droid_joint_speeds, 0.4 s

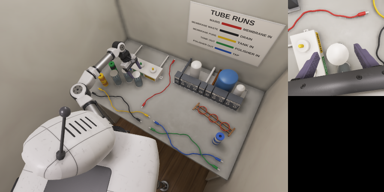R joints -56 97 92 82 61 88 88, 776 74 992, -15 -34 -93, -92 39 0, 81. Torso joints 678. Base. Camera 105 -271 1993, 43 22 -87, 20 -97 -15

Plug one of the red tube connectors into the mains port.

[0.04, 0.00, 0.00, -0.04, -0.01, -0.05, -0.11, 0.60, 0.000, 0.000, 0.000, 0.000]
